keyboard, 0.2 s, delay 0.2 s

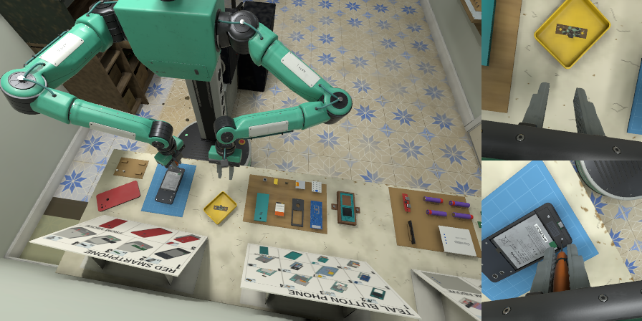R -273 862 461, 0 100 1, 52 -1 85, 15. L -71 833 394, -6 94 -33, -99 0 16, 31. Base. Camera 1751, -1 88 48, 100 2 0

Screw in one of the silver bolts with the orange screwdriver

R> f8 w2 e12 x15 L> w1
